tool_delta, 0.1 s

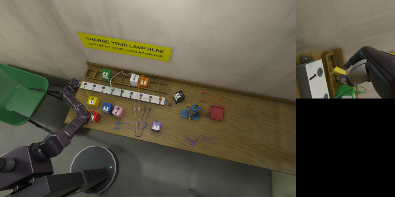R -609 1261 653, 46 81 37, -29 -26 92, 4, tips 14 26 105, 13 48 105, 6 38 52, -8 35 47, -18 35 43. Base. Camera 1387, -1 93 37, 100 1 0

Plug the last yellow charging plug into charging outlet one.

R497511511502483493496t501510497i502490497m500499501r500500500l501499501
